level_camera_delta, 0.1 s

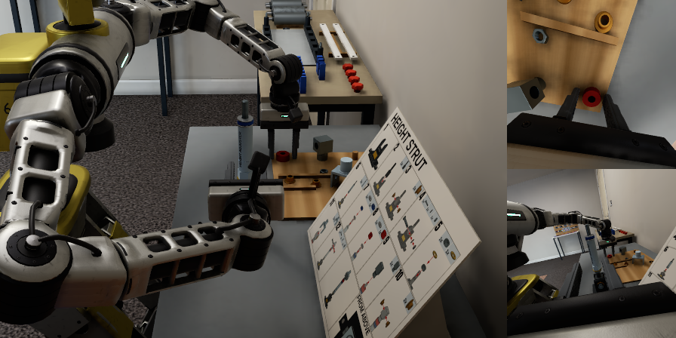R -14 464 886, -2 0 100, 100 0 2, 37. L 69 644 1316, 0 100 0, -100 0 -2, 44. Base. Camera 669, 0 46 89, 100 0 0

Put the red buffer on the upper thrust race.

R500500500 L500502500500500500500 B500500500
